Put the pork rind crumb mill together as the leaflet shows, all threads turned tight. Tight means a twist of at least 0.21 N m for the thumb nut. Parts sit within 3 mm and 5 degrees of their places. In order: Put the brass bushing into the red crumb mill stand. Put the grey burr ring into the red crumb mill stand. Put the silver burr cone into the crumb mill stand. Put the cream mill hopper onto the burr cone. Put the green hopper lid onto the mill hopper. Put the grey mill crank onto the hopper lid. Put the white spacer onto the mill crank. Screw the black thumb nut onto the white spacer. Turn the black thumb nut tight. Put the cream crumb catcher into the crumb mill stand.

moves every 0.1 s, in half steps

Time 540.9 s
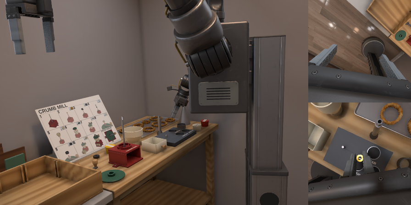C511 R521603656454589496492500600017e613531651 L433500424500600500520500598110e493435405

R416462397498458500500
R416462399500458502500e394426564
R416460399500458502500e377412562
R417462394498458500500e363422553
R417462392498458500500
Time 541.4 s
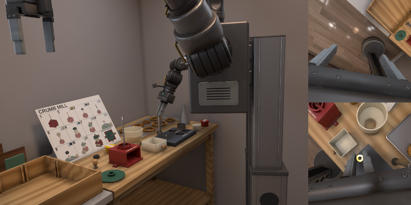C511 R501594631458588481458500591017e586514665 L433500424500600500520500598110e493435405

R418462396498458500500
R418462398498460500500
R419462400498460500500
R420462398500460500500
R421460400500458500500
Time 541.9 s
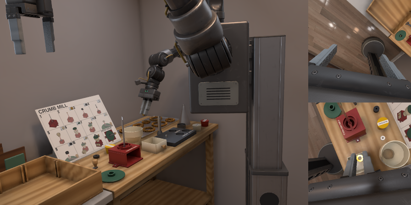C511 R482585605467588467430500571017e549504667 L433500424500600500520500598110e493435405

R421460400500458500500
R424462403498460500500
R431466409498464500500e382464446
R446474429499472502500
R464482453500482502500
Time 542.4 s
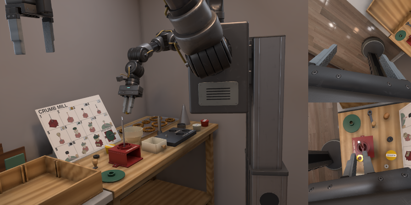C511 R464576583479588458411501545017e518495656 L432501424500600500520500598110e493435405

R482490477
R494494493500496500500
hold
hold
hold
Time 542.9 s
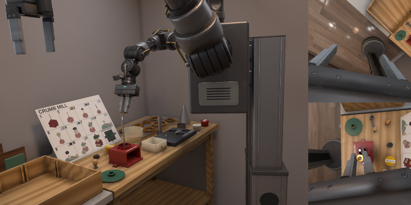C511 R462575580481588457409500542017e515494653 L433500424500600500520500598110e493435405

R492502485
R485504473
R485510473
R490514486
R499512494500502502500
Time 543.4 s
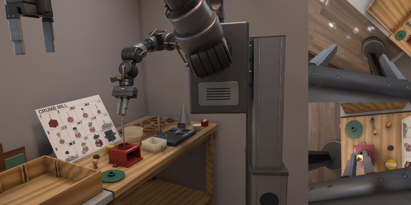C511 R460577575481588457409501542017e510495651 L432501424500600500520500598110e493435405

R502508500
R504504501
R501502504
R499502502
hold
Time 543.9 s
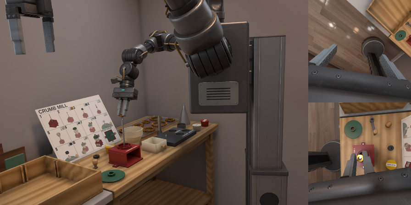C511 R460578575480588457409500542017e510496651 L433501424500600500520500598110e493435405

R498502500
R500506498
R502524500
R502544500
R502566501
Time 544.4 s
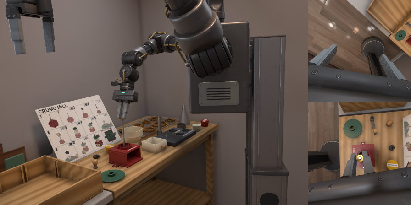C511 R460582575480588457409500542017e509498651 L433500424500600500520500598110e493435405

R500578502e486546493
R500586502e483548490
R500586502
R500586500500500500500
R500584502
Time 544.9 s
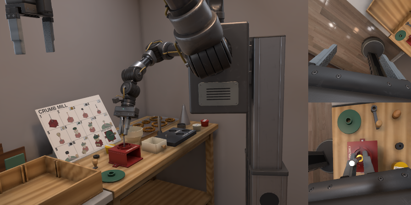C511 R460603575480588457409500542017e506511649 L433500424500600500520500598110e493435405

R500570502
R500550502
R500534500
R502522501
R502512500
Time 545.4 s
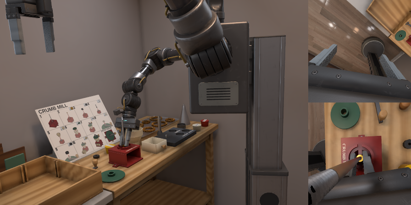C511 R460615575480588457409500542017e505519647 L433501424500600500520500598110e493435405

R500504500
hold
hold
R500502502500500500510
hold
hold
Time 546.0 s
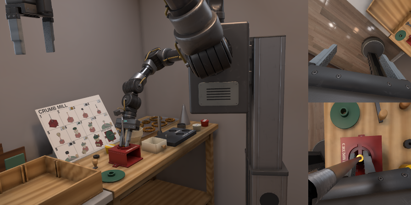C511 R460615576480588457409500542025e505520647 L433501424500600500520500598110e493435405

hold
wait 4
R503492503
R506480509
R509462520500502500500
R518452531500506500540
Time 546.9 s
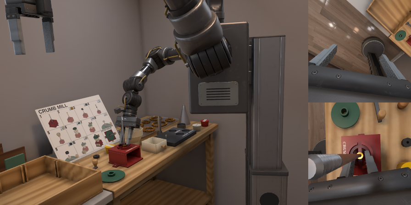C511 R461612577480588457410500543027e507517649 L432501424500600500520500598110e493435405

R528454551500520500540e554462538
R543466570501534498540e578470549
R554482590501554498539e604490556
R566494604502566500500e624500557
R571502610500572500500
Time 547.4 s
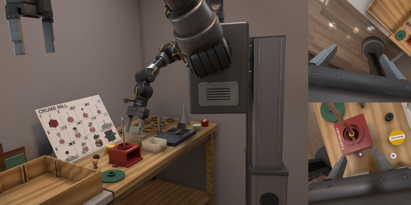C511 R471605595467589467429500570071e528512661 L433501424500600500520500598110e493435405

R574504614500574500500
R574504614500576498500
R572502614501576498500
R574504614501576498500
R575504616502576500500
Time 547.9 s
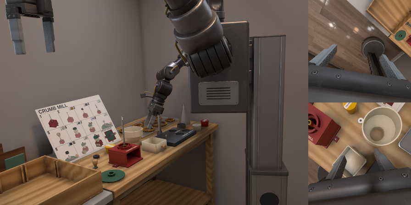C511 R489605624455589493485500599071e560513668 L433501424500600500520500598110e493435405

R576504613502574500500
R579502615502574500500
R581504614501574498500
R581502614501576498500e577500486
R580504613500574498500
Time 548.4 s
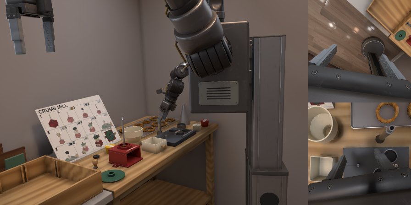C511 R508606652460589521546500589071e584512666 L433500424500600500520500598110e493435405

R580502613500574500500
R584504612500576498500
R584504612501576498500
R582504610501574498500e517500494
R581506606500572498500e514502497
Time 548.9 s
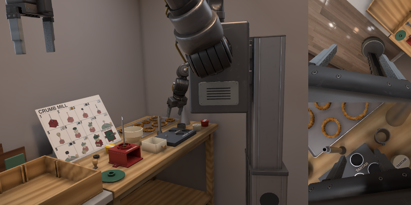C511 R528607679481590540590500544071e594512663 L433500424500600500520500598110e493435405

R569516593500562500500e500504498
R553526576500548500500e486502503
R530532550501528498500e478502509
R512526526501514498500
R502518510
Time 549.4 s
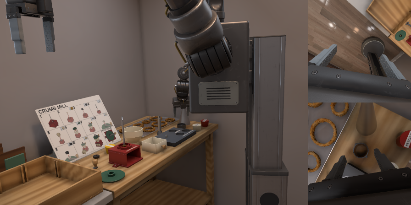C511 R539613696496590544600499510071e592513664 L433500425500600500520500598110e493435405

R500506502500500500500
hold
hold
hold
R499512502
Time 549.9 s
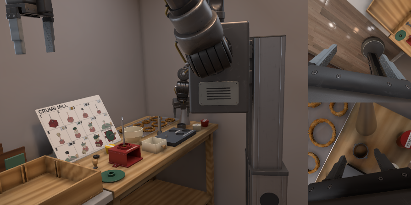C511 R539613696496590544600499510071e592513664 L433500424500600500520500598110e493435405

R497528507
R498546511
R499558515500500502500
R500560516
R499552515
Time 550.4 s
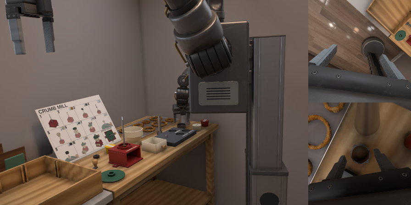C511 R539624699496590544600500509071e583513666 L433500424500600500520500598110e493435405

R498536511
R501522504
hold
R500502500
hold
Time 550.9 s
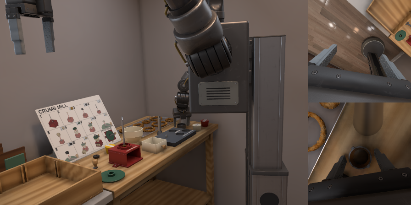C511 R539630700496590544600500509071e578515667 L433500424500600500520500598110e493435405

hold
hold
R500500500500500500460
R500498500500500500460
R500498500500500500460
R500500500500500500460
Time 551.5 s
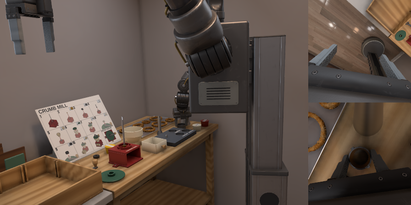C511 R539630700496590544600500509055e578514667 L433500424500600500520500598110e493435405

R500500500500500500490
R500500500500500500490
R500496498500500500490
R500486498
R500468500
R500446500500496500500
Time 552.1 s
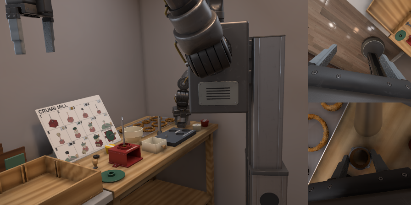C511 R539626700496590544600500510055e580514667 L433500425500600500520500598110e493435405

R495422497500490500500e561478488
R490404494500480500500e568474484
R475404483500470500500e559478480
R453418468502464500500e538490487
R424434448500460500500e504496499
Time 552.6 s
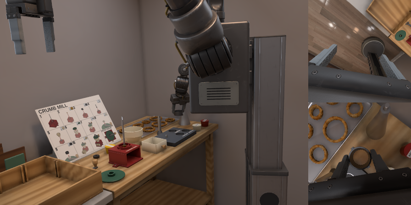C511 R533605696486590542595500531055e595509663 L433500424500600500520500598110e493435405

R406452434500460500500e473500508
R396462424500460500500e454504515
R391464421500460500500e441506518
R393464421500460500500
R395464420500460500500
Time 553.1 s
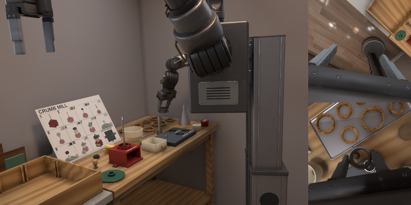C511 R508596677473590535579500561055e584510666 L433500424500600500520500598110e493435405

R397466422500460500500
R395464422498460500500
R397464420498460500500
R401464419500460500500
R411464410500460500500
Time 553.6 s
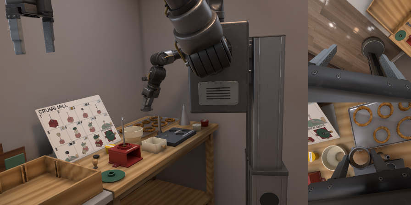C511 R483587657463590524554500584055e563510668 L433501424500600500520500598110e493435405

R423462399500460500500e413484496 Le500500502
R441462389500460500500e418482493
R455462381500460500500e421478488
R464464375500460500500e418480484
R468464372500458500500e413476480
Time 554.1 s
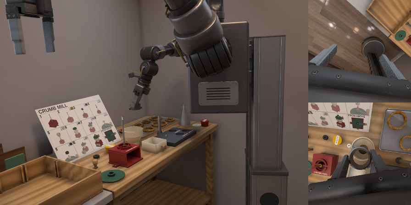C511 R471578629457590511523500597055e543506666 L433500424500600500520500598110e493435405

R468464372498458500500e412470474
R468464374498460499500e408460466
R468464374500460500500e401454456
R468464374500460500500e402460449
R470466374500460500500e407468448
